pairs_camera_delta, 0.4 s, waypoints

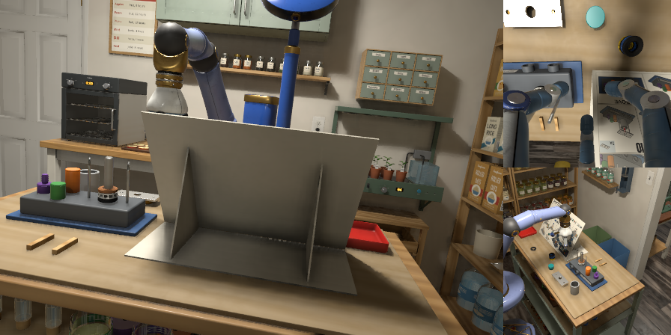R -201 -35 819, -10 98 18, 80 19 -57, 51, tips 0 -34 146, 29 17 147, -29 17 147. Base. Camera 313, 11 -98 -18

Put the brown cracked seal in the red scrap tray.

position x=-101 y=-6 z=-40 rotation rx=+0.3 ry=-0.8 rz=+0.2 grip=+1 thumb thumb_x=+0 thumb_y=+0 thumb_z=+0 index index_x=+0 index_y=+0 index_z=+0 middle middle_x=+0 middle_y=+0 middle_z=+0 | base forward=+0 left=+0 turn_left=+0.0
